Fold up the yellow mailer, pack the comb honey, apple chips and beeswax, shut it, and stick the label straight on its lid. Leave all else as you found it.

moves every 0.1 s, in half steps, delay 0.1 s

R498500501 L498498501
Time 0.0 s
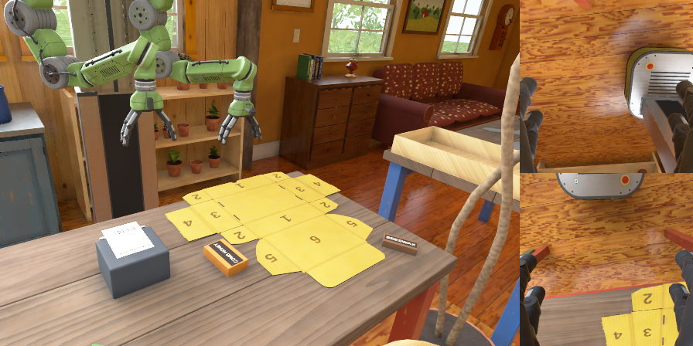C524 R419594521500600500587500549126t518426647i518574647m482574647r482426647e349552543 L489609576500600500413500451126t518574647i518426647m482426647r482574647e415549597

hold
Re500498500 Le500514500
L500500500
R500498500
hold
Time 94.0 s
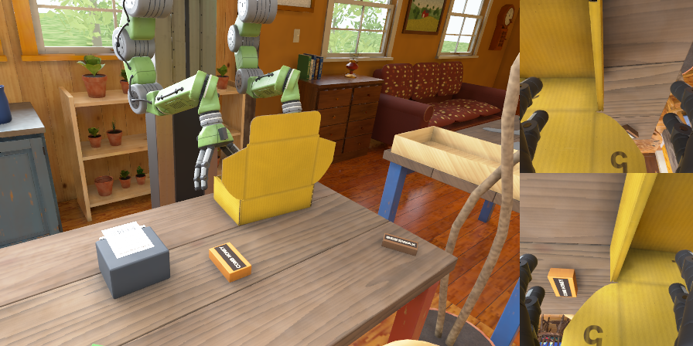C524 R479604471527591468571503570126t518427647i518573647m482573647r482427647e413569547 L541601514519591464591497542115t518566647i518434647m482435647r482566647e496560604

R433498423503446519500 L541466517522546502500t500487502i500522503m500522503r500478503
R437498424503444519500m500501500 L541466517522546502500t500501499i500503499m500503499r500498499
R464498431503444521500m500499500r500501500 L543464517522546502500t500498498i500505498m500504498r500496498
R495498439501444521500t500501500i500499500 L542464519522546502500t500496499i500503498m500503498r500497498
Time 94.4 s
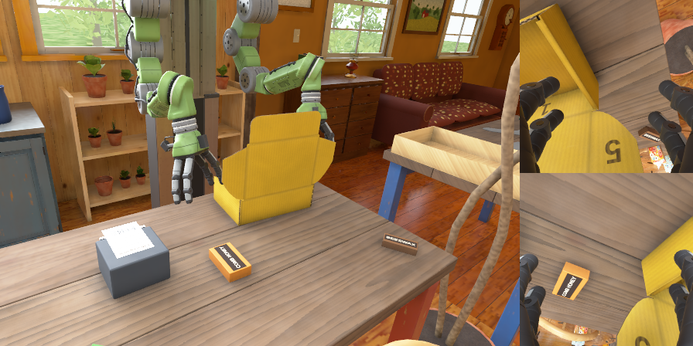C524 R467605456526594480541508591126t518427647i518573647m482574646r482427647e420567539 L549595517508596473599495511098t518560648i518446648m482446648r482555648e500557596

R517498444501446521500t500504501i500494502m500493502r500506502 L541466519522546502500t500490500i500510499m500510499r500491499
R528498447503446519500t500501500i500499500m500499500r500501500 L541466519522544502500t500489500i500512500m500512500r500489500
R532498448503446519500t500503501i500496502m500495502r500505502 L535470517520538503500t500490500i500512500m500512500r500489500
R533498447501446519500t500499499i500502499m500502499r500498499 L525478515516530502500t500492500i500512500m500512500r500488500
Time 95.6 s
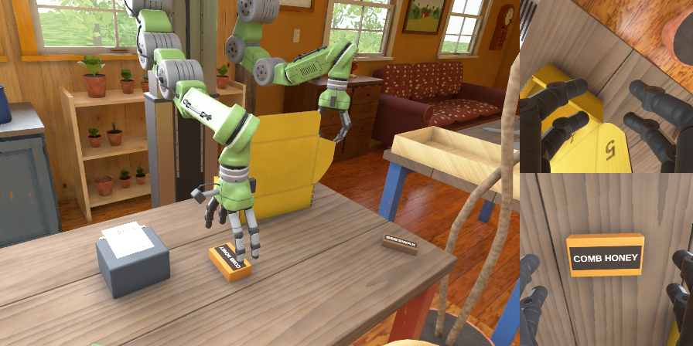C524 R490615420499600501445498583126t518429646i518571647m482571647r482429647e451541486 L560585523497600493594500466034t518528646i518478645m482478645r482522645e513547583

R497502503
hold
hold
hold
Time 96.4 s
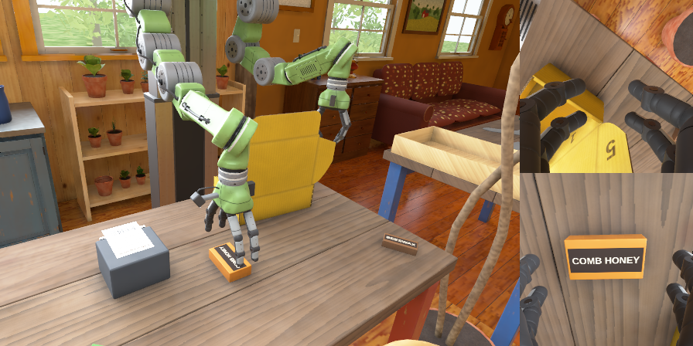C524 R490616420500600500445500583126t518429646i518571647m482571647r482429647e451542486 L560585523497600493594500466039t518528646i518473647m482472647r482528647e513547582

R502540501t500506502i500493502m500493502r500507502
R501548502500502500500t500503501i500499500m500499500r500501500
R499546502t500504500i500497499m500497499r500503499
R498538501r500502499
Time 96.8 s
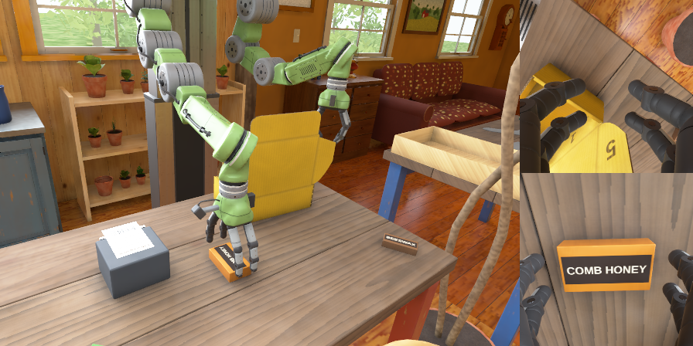C524 R491624420500600500445499584119t518433648i518568648m482568648r482432648e452543485 L560585523497600493594500466039t518528646i518473647m482472647r482528647e513547582

R498528501t500504499i500496499m500495499r500505499
R497514503t500508500i500491500m500491500r500509500
Rt500509500i500488500m500488500r500511500
Rt500508500i500489500m500490500r500510500
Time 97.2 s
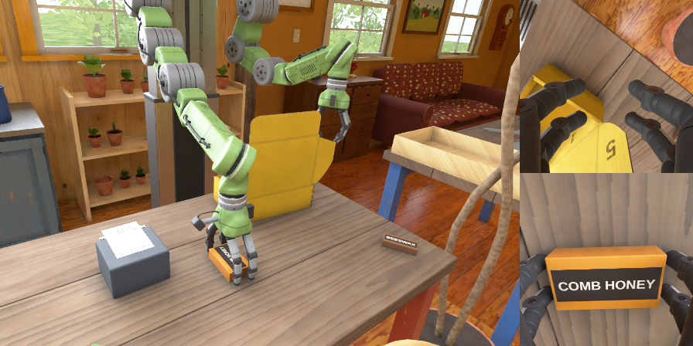C524 R490630420500600500446500584105t518440647i518561647m482560647r482440647e453543483 L560585523497600493594500466039t518528646i518473647m482472647r482528647e513547582

Rt500506500i500496500m500495500r500504500
Rt500496500r500503500
Rt500499501i500491501m500490501r500509501
Rt500504501i500485501m500485501r500515501
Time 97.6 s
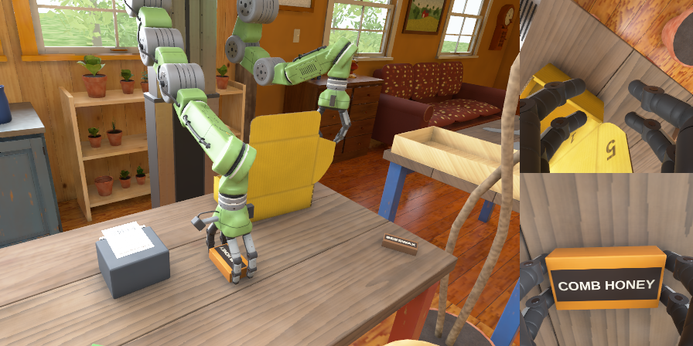C524 R490630420500600500445500584099t518441647i518556647m482556646r482443647e453543483 L560585523497600493594500466039t518528646i518473647m482472647r482528647e513547582

Rt500506501m500485501
Rr500516501
R499494502
R499480502
R499458502
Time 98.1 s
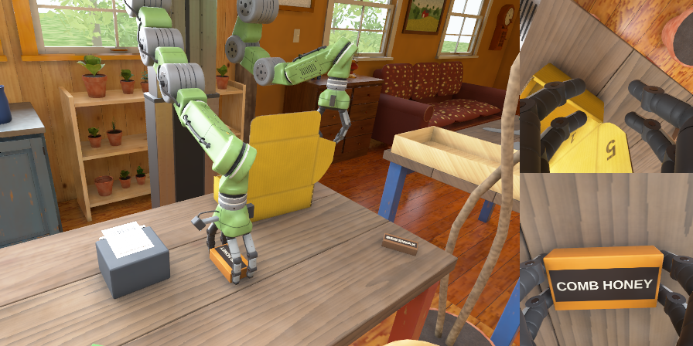C524 R491628420500600500445500584095t518442647i518553647m482554647r482443647e453543484 L560585523497600493594500466039t518528646i518473647m482472647r482528647e513547582

R499426504
R497398505
R486400515500502500500
R473422530500506500500
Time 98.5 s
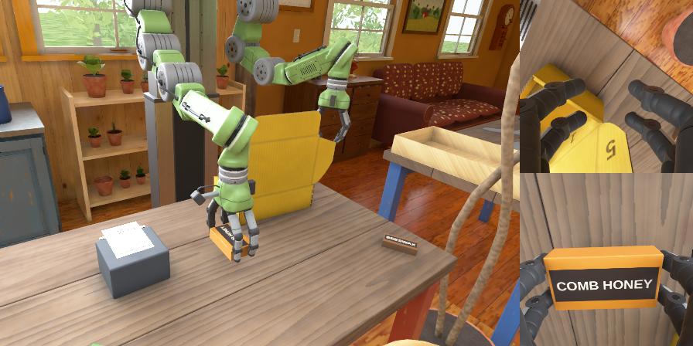C524 R489610421500600499446501584095t518442647i518553647m482554647r482443647e450543488 L560585523497600493594500466039t518528646i518473647m482472647r482528647e513546582

R452456556502512501500
R434484578502520501500
R432498586502528501500
R438500585501538502500
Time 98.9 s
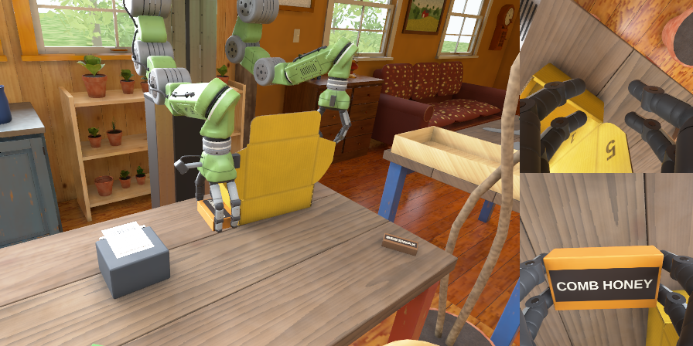C524 R479604433501600499456501590095t518442647i518553647m482554647r482443647e442548499 L560585523497600493594500466039t518528646i518473647m482472647r482528647e513546582

R450500582503548503500
R458500580504556501500
R463500577502558501500
R469502579502558501500
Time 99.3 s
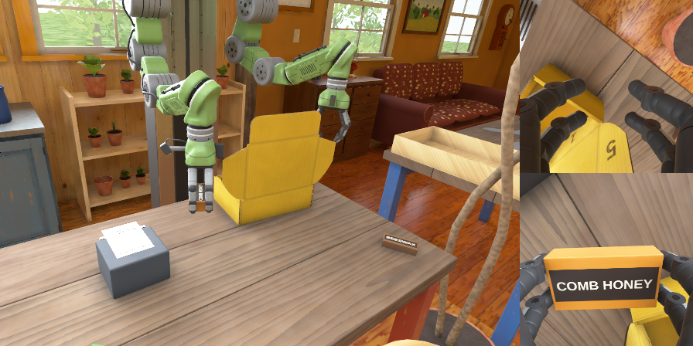C524 R469604451501600499491501600095t518442647i518553647m482554647r482443647e432556516 L560585523497600493594500466039t518528646i518473647m482472647r482528647e513546582

R491502582502558501500
R519500584501556502500
R550500584501554502500
R571500583502554501500
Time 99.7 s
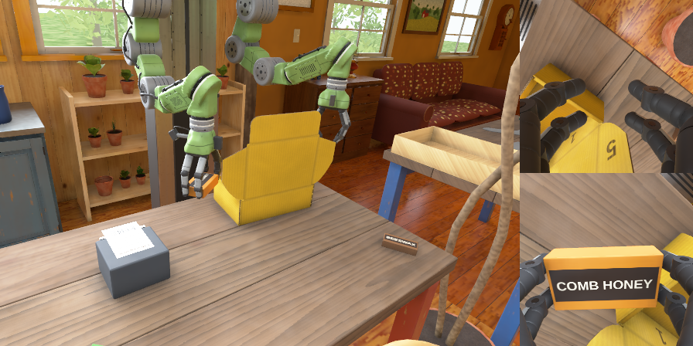C524 R471604471500600499538501592095t518442647i518553647m482554647r482443647e426561531 L560585523497600493594500466039t518528646i518473647m482472647r482528647e513546582

R579500585502554499500
R579500585502552499500e514506510
R577500584502552499500
R576500582502552499500
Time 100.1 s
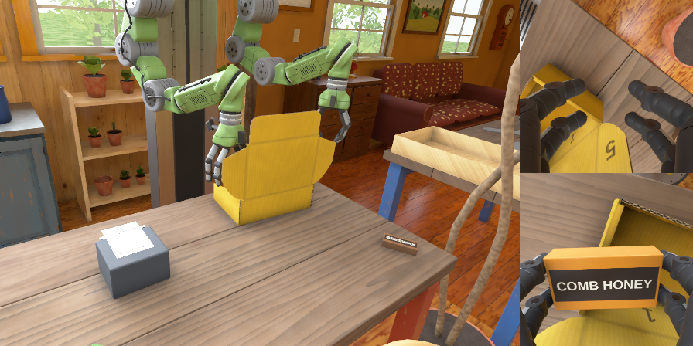C524 R487604486500600499567501574095t518442647i518553647m482554647r482443647e428563533 L560585523497600493594500466039t518528646i518473647m482472647r482528647e513546582

R564500571502544499500
R549498556501534498500
R527498532501518498500
R508498510
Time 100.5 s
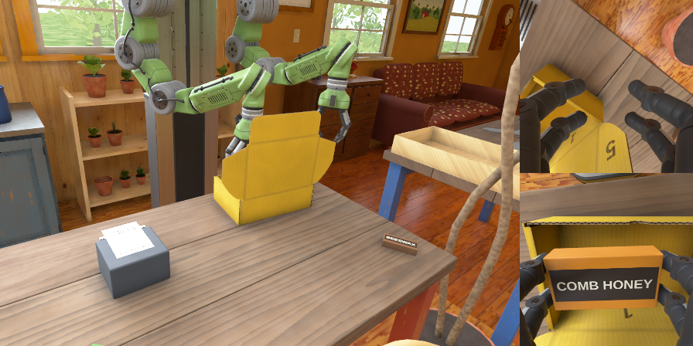C524 R500604500500600499586501551095t518442647i518553647m482554647r482443647e433565533 L560585523497600493594500466039t518528646i518473647m482472647r482528647e513546582

hold
Rm500488501r500517501
hold
hold
